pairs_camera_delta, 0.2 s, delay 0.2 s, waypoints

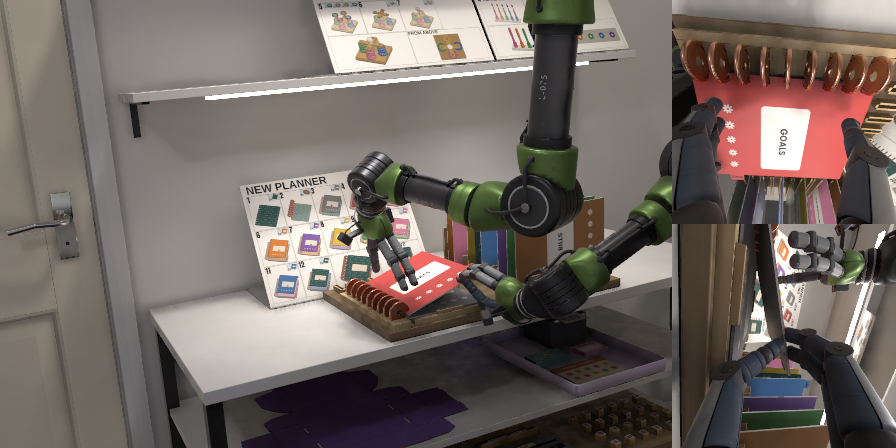R 261 112 1458, -62 -28 74, -23 -83 -50, 0, tips 0 -6 144, 12 6 146, -12 6 146. L 114 102 1519, 32 90 28, -38 -15 91, 126, tips 0 75 146, 12 -74 147, -12 -74 146. Base. Camera 1295, -8 -98 -21

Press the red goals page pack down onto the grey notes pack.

R: position x=+6 y=+19 z=+6 rotation rx=-11.3 ry=+3.1 rz=+2.3 grip=+1 thumb thumb_x=+0 thumb_y=+24 thumb_z=-14 index index_x=+0 index_y=-24 index_z=-14 middle middle_x=+0 middle_y=-25 middle_z=-16 | L: position x=+8 y=+24 z=+9 rotation rx=+0.1 ry=+0.0 rz=-0.1 thumb thumb_x=+0 thumb_y=+0 thumb_z=+0 index index_x=+0 index_y=+1 index_z=+0 middle middle_x=+0 middle_y=+1 middle_z=+0 | base forward=+0 left=+0 turn_left=+0.0
